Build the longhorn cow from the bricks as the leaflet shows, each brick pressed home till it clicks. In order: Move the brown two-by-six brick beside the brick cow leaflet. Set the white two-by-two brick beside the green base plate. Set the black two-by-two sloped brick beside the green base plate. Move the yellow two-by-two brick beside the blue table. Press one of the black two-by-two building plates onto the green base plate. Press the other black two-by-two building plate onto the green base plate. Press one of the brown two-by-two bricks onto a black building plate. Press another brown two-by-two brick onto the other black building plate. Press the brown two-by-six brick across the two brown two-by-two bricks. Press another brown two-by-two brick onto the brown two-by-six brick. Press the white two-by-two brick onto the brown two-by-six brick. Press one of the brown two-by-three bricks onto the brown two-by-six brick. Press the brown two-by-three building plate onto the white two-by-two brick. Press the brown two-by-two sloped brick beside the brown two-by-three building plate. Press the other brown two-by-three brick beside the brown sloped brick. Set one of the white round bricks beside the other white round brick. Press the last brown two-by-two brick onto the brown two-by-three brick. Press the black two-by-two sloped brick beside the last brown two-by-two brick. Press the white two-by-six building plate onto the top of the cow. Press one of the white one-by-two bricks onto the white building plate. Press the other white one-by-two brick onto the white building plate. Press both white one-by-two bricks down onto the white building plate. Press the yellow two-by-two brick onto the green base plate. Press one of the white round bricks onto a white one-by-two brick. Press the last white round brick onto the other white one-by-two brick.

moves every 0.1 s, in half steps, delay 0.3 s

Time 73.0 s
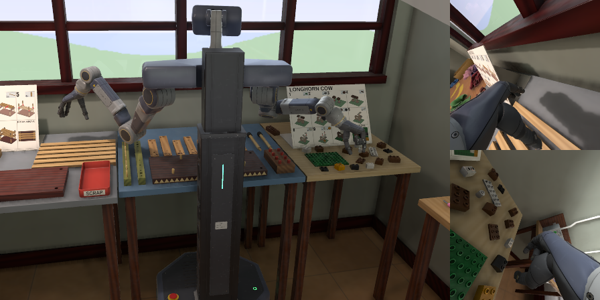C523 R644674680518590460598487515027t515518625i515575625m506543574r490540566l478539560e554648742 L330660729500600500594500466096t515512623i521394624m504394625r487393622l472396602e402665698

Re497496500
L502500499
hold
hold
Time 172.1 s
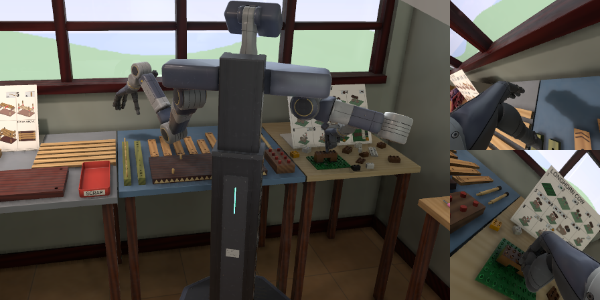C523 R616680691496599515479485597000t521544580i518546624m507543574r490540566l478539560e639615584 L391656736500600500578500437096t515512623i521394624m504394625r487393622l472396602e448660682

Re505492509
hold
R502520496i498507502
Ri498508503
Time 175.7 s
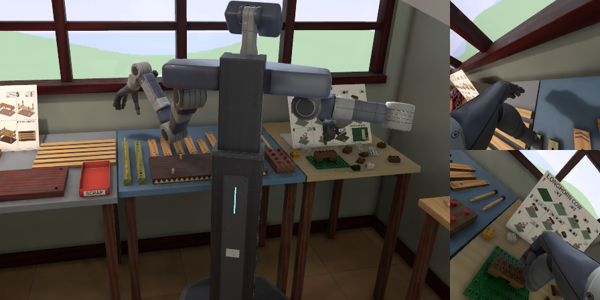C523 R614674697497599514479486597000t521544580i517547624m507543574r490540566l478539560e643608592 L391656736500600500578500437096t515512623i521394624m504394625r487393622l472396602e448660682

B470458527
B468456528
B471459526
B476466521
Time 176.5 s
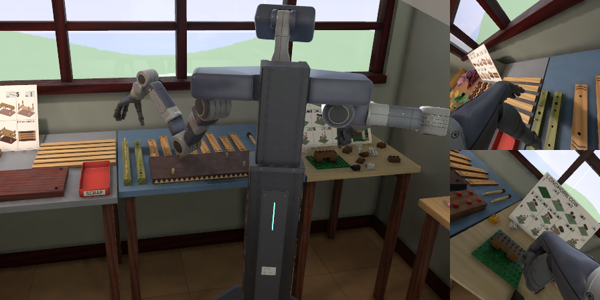C523 R629674684495599514466486593000t521544580i517547624m507543574r490540566l478539560e671608584 L403655694500600500585500447096t515512623i521394624m504394625r487393622l472396602e466660648

B499475520
B498463528
B498453535
B497446542
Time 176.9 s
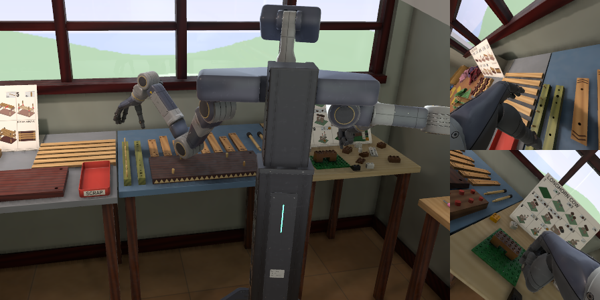C523 R629673686496599513463486592000t521544580i517547624m507543574r490540566l478539560e677608588 L402657690501600500587499450096t515512623i521394624m504394625r487393622l472396602e470660644

B498440546
B498438549
B499437550
B499438549
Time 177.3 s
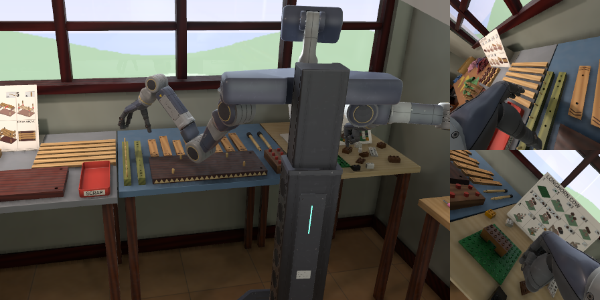C523 R640674694493599513453486587000t521544580i517547624m507543574r490540566l478539560e699608603 L415655671500600500592500460096t515512623i521394624m504394625r487393622l472396602e486660634

B498441546
B498446542
B498453536
B498463529
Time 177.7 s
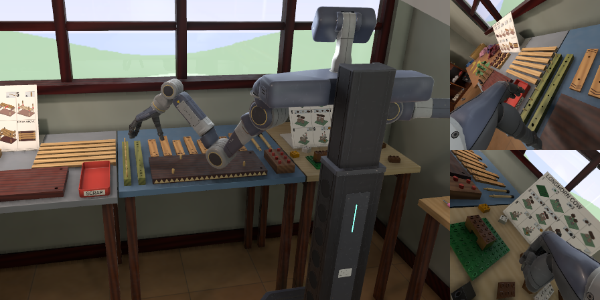C523 R649674707491599511440486579000t521544580i517547624m507543574r490540566l478539560e721608626 L430656650500600500597500475096t515512623i521394624m504394625r487393622l472396602e506660623

B499473522
B499484513
hold
hold
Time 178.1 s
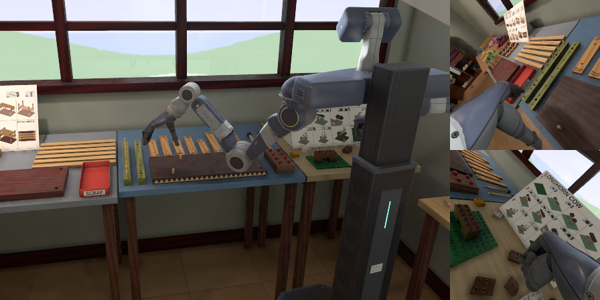C523 R656674716490599510432486572000t521544580i517547624m507543574r490540566l478539560e734608642 L444655637500600500599500485096t515512623i521394624m504394625r487393622l472396602e520660619

hold
hold
hold
hold
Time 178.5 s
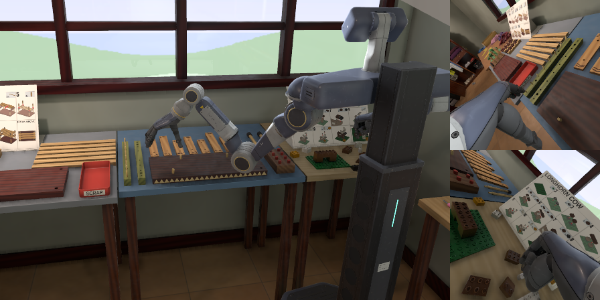C523 R655674717490599510431486571000t521544580i517547624m507543574r490540566l478539560e735608643 L444656635500600500599500487096t515512623i521394624m504394625r487393622l472396602e521660618

hold
hold
hold
Rt500500504i500505502m499500502
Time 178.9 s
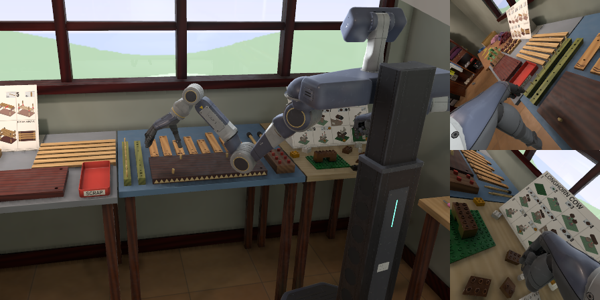C523 R656674717490599510431486571000t521544580i517547624m507543574r490540566l478539560e735608643 L445656635500600500599500487096t515512623i521394624m504394625r487393622l472396602e521660618

Rt499496523i499521505m499502516
Rt496476540i501536504m498515536
Rt495452537i503548498m499547545
Rt496449519i505534497m501558532l501500500
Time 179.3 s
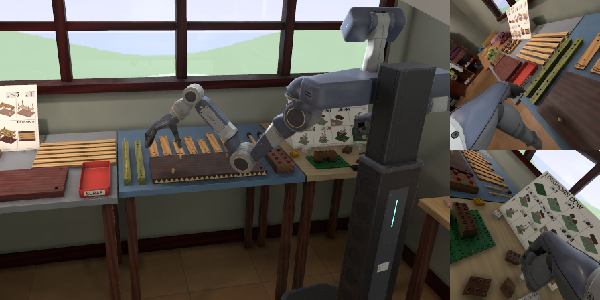C523 R655674717490599510431486571000t521544583i517551625m506543576r490540566l478539560e735608643 L445656635500600500599500487096t515512623i521394624m504394625r487393622l472396602e521660618

Rt498470504i506524496m502541513
Rt499487498i504513496m502522501
Rt500495499
Rt500496499m500505500
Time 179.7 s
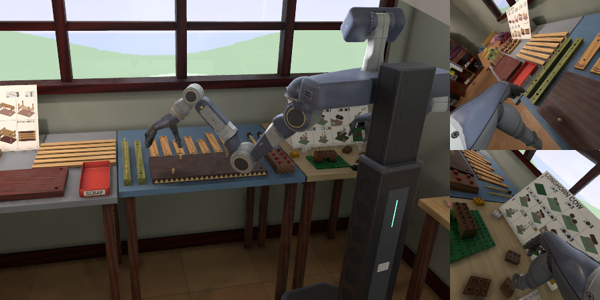C523 R655674717490599510431486571083t516496625i520595627m505593625r490540566l478539560e735608643 L445656635500600500599500487096t515512623i521394624m504394625r487393622l472396602e521660618

hold
hold
hold
hold
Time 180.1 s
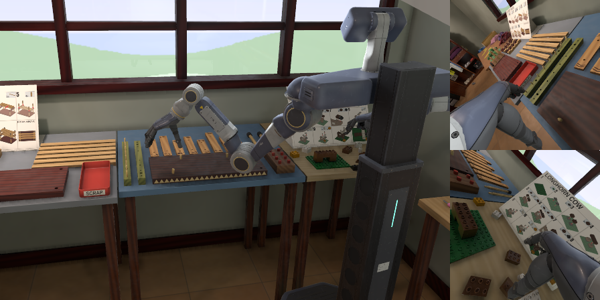C523 R655674717490599510431486571096t515488623i523602626m506607625r490540566l479539560e735608643 L445656635500600500599500487096t515512623i521394624m504394625r487393622l472396602e521660618

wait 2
R513502507499502498500t500502501i501502500m500497500
R528506516499504498500t500505501i501499500m500496500
R533508520499504498500m500495500
R533508520496504498500t500510502m500498500r500500499l500500499
R532508521496504498500t500503501i500498500m500497500r501500500
R532508521499506498500t500506502i500497501m500496501r500500499
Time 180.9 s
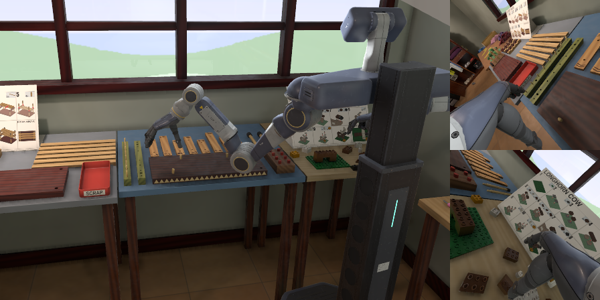C523 R659675720491599510433487573096t515490624i524601626m506603625r490540566l479539560e735609642 L445656635500600500599500487096t515512623i521394624m504394625r487393622l472396602e521660618

R533508520499506498500t500516503i499491502m500490501r500500498l501501498e498504504
R533508520498504497500t500500499i500497500m500496500r499500500l500500501e499500506
R535508521498504497500i500500499m500497499r500500501e497502510
R532508521498504497500t500495497i500498498m500496499l500500501
